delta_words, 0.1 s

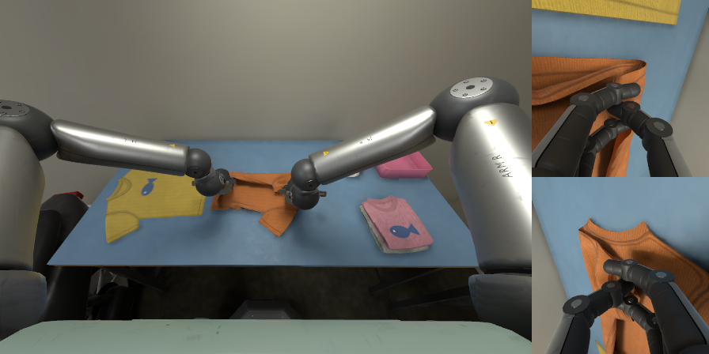R 104 562 426, 1 75 66, -1 66 -75, 0, tips 0 6 139, 23 -8 140, 0 18 150, -23 -9 140. L -161 564 472, -1 75 66, 0 -66 75, 0, tips 0 -7 140, 23 12 140, 0 -19 151, -23 10 140. Base. Head 0 49. Camera 602, 0 75 66, 100 0 0

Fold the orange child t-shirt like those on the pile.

R down 1 near 2 tipaway 0t500513491i500500500m500473489r500500500 L down 1 near 7 tipaway 1t500484488i500500500m500532487r500501499 B500500500 E501500
